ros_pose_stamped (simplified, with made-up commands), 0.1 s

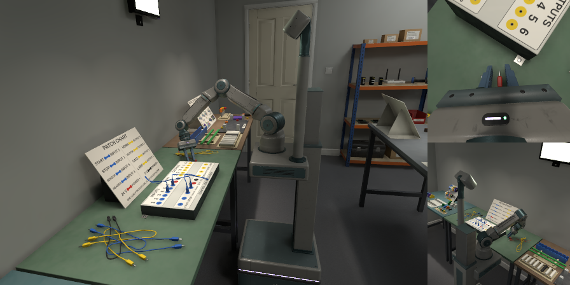R 544 91 33, -35 45 -82, 79 62 0, 27. Base. Camera 36 1477 639, 24 -92 -32, -97 -23 -5
pose: {position: {x: 0.5438, y: 0.0910, z: 0.0330}, orientation: {x: -0.416, y: -0.859, z: -0.132, w: 0.269}}
gripper: {position: 0.0270}
base: {forward: 0.0000, left: 0.0000, turn_left: 0.000}

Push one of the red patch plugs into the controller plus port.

pose: {position: {x: 0.5452, y: 0.0901, z: 0.0346}, orientation: {x: -0.416, y: -0.858, z: -0.131, w: 0.272}}
